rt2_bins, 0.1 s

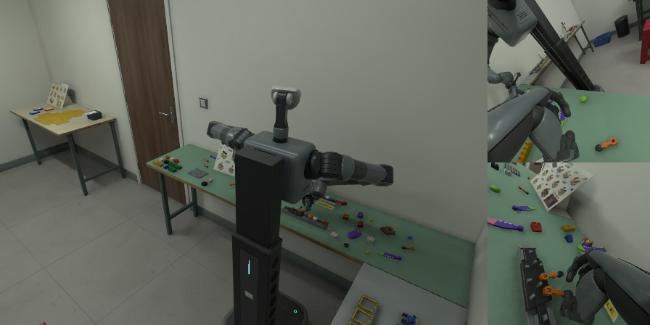R 391 -8 830, -1 4 -100, 76 65 2, 6, tips 17 31 108, 25 62 109, 6 44 75, -13 40 67. L 398 521 923, -2 -1 -100, 59 80 -2, 13, tips 17 -26 108, 26 -67 109, 6 -44 74, -13 -40 67. Base. Camera -989 -595 1889, 71 54 -46, 61 -80 0

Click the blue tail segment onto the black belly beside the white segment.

0 128 128 132 128 128 128 237 128 126 128 128 130 128 128 128 128 128 128 128 128 128 128 128 128 128 218 128 128 128 128 128 128 128 128 128 128 128 128 128 128 128
